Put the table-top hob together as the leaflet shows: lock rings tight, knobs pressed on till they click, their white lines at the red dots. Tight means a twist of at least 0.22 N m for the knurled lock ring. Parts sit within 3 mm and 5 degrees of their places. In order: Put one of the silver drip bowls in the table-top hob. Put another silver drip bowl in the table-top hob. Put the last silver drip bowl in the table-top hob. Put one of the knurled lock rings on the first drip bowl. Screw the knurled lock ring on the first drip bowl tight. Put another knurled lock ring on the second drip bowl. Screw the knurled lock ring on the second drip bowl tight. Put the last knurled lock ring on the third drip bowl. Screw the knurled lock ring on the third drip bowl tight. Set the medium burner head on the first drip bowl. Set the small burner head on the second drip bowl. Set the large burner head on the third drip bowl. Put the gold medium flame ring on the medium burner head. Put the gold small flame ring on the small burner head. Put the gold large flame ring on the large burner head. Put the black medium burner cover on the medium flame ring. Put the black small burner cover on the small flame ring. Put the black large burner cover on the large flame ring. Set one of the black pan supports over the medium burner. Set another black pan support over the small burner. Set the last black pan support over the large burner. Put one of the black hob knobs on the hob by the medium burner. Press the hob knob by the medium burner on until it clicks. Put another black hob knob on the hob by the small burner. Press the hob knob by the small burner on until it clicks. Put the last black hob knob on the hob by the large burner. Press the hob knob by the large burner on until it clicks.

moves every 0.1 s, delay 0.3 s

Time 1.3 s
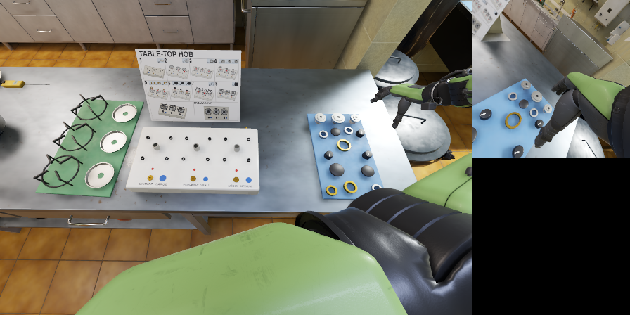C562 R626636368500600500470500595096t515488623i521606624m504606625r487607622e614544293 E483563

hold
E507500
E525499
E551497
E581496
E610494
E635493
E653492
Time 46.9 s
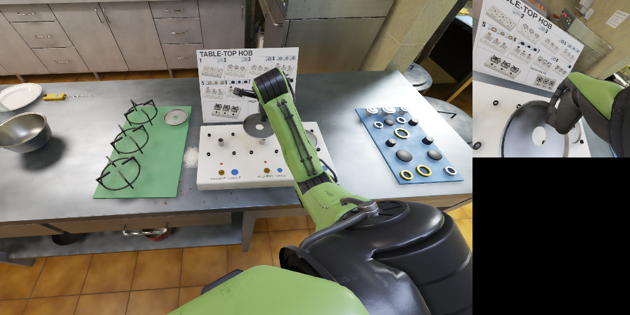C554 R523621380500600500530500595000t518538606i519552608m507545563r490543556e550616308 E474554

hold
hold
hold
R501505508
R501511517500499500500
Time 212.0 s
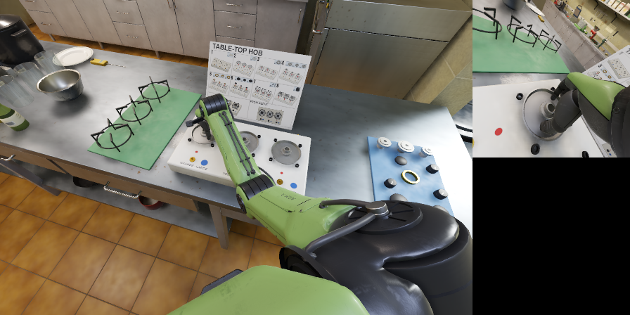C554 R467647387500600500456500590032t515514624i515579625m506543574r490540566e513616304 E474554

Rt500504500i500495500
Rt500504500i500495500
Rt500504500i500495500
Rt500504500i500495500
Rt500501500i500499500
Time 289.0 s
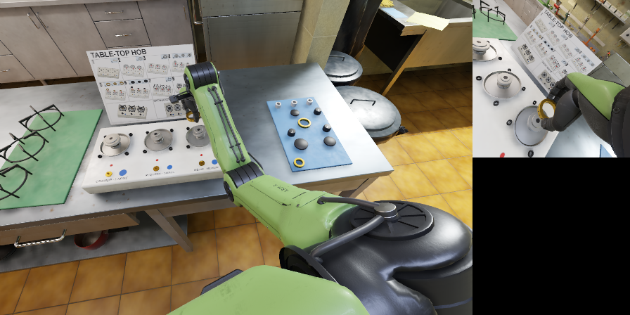C554 R460624384500600500449500586043t515517624i523575625m506575625r490543555e506611307 E474554

R501513500
R501504500
R500500500
hold
hold
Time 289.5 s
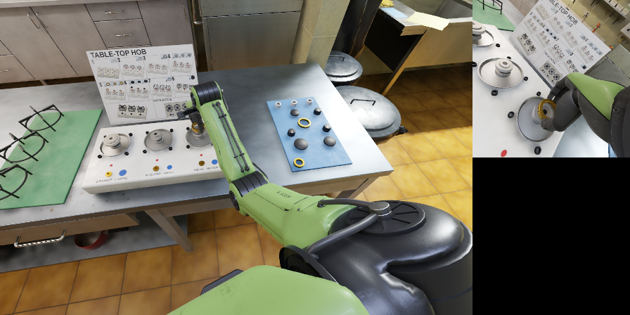C554 R462635384500600500450500587043t515517624i523575625m506575625r490543555e508614305 E474554

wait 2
R500500500
R499502500
R498504500
R498505499
R499504499
R500504499
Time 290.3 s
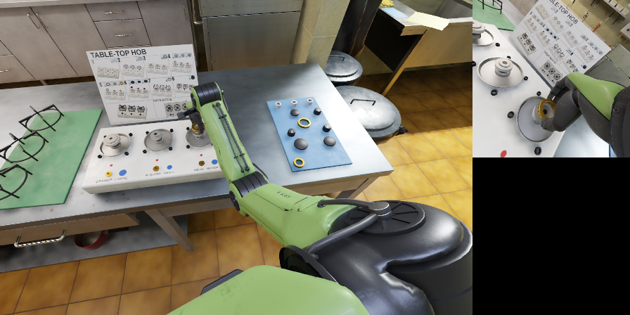C554 R461636384500600500450500587043t515517624i523575625m506575625r490543555e508614304 E474554

R500504500
R500505500t500515498i499492499m501494499
R500504500
hold
hold
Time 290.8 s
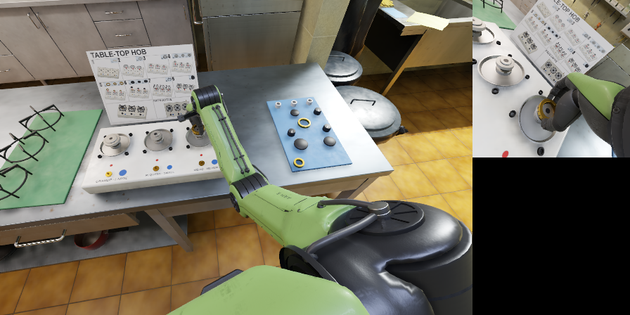C554 R461639384500600500450500587043t515517624i523575625m506575625r490543555e508615304 E474554

Rt500509498i499495499m500496499
Rt500502500i500499500m500499500
Rt500499500i500501500m500501500
Rt500498500i500503500m500503500
Rt500497500i500504500m500504500
Rt500494500i500506500m500506500r500499502
Rt501493500i500507500m500507500r500499505
Rr500498508
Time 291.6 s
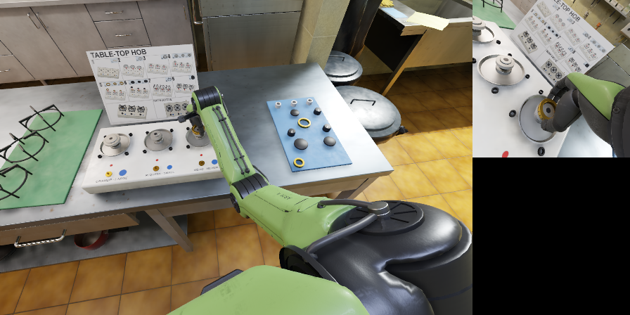C554 R461639384500600500450500587048t514515624i523578625m507578625r490543555e509615304 E474554

Rr500498506
Rr500499505
R500496500r500500503
R500486500
R500473501
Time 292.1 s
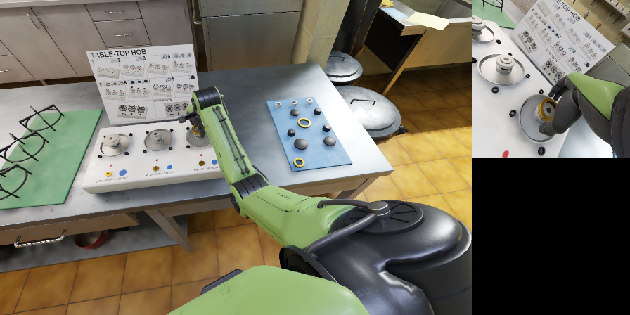C554 R461639384500600500450500587062t515508624i523585625m507585625r490540563e509615304 E474554

R502461502
R505459505499502500500
R511468511499505500500
R513481514500506500500
R509491509500504500500
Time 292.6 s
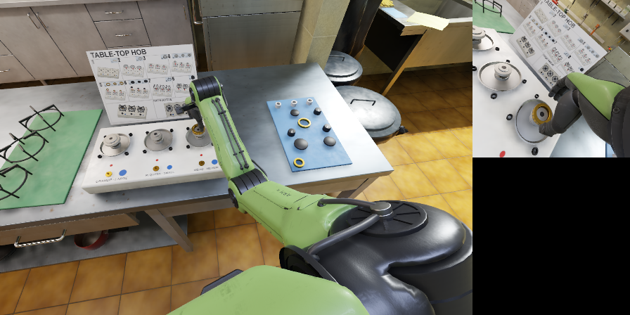C554 R462627385500600500451499587063t515508624i523585625m507585625r490540566e507610309 E474554

hold
hold
hold
hold
hold
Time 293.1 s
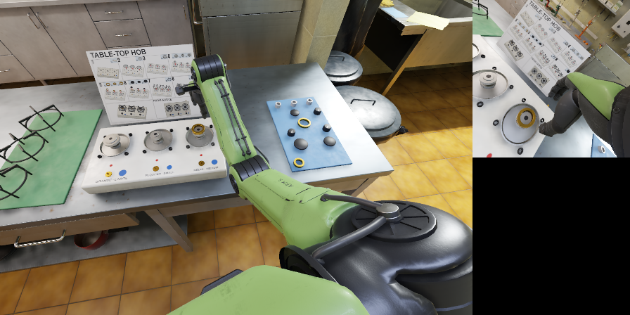C554 R466619389500600500456500590063t515508624i523585625m507585625r490540566e508607312 E474554

R500501500
R500501500
hold
hold
B499500498
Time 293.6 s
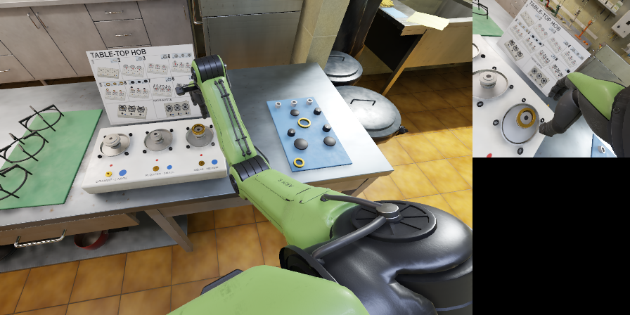C554 R466620389500600500456500590063t515508624i523585625m507585625r490540566e508607312 E474554

B496500490
B492500475
R502499499 B487500460
B483501447
B480501437
R501499499 B477501430
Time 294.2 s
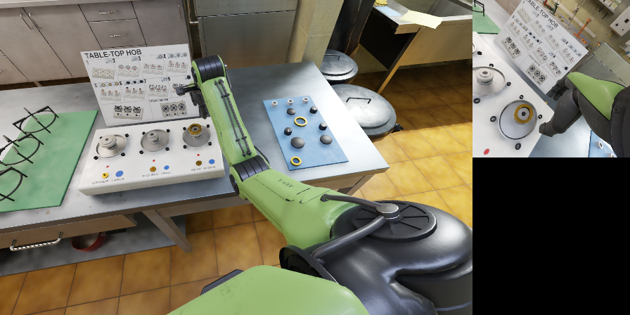C554 R466620389500600500457500590063t515508624i523585625m507585625r490540566e511607311 E474554

B476502427
B475502424
B476502427
B477501434
B480501442
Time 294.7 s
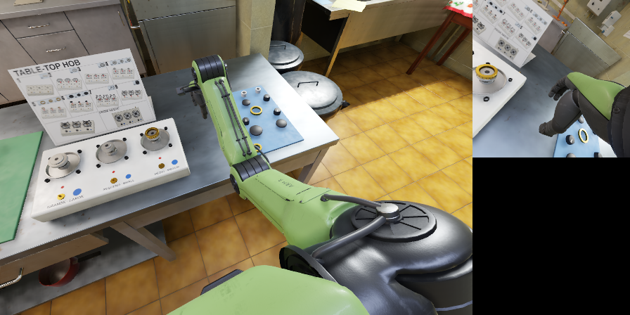C554 R466620389500600500457500590063t515508624i523585625m507585625r490540566e512607311 E474554

B484501451
B488501463
R499501501 B493500478
hold
R497501501
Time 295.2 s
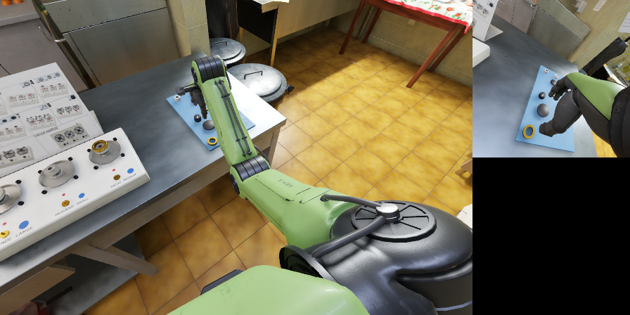C554 R466619389500600500457500590063t515508624i523585625m507585625r490540566e509607312 E474554

R498501501
hold
hold
hold
hold
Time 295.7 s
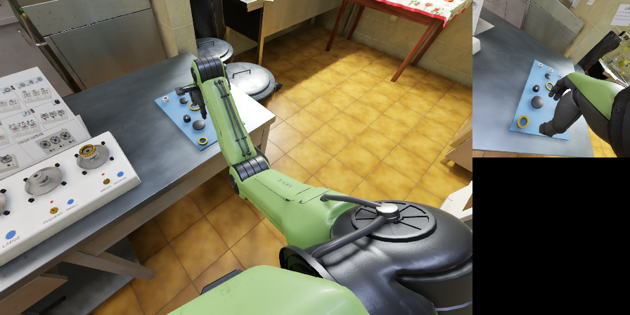C554 R466620389500600500456500590063t515508624i523585625m507585625r490540566e509607312 E474554

hold
R495511499500499500500t500501500i500499500m499499500
R492524499500497500500t500506500i500497500m499497500
R491537499500497500500t500503500
R492546499500498500500t500505500i500497500
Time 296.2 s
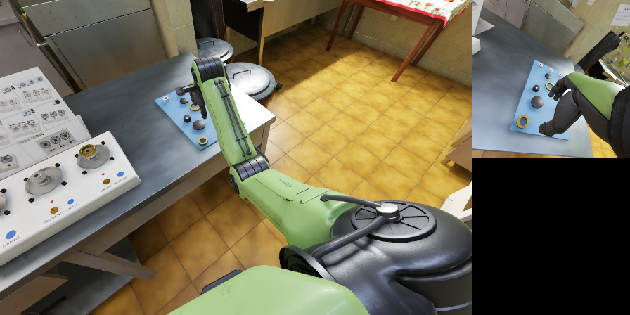C554 R466620389500600500456500590063t515508624i523585625m507585625r490540566e508608312 E474554

R495551499t500499500i501500500
R499550499t500499500
R501543499t500499500i500501500
R501533500
R500518500
